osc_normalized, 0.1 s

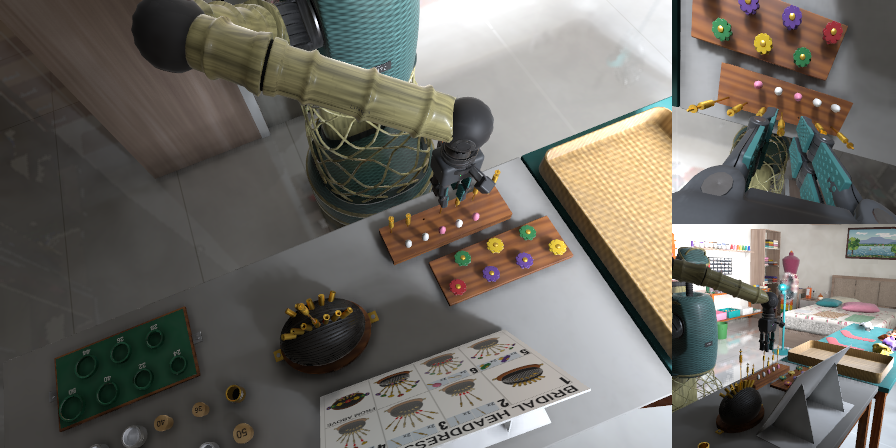R 656 -36 168, -4 0 -100, 0 -100 0, 28. Base. Camera 1040 -317 1001, -44 4 -90, 35 93 -13

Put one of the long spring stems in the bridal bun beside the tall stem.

[-0.004, 0.003, -0.060, 0.000, 0.000, 0.000, 0.50, 0.000, 0.000, 0.000]
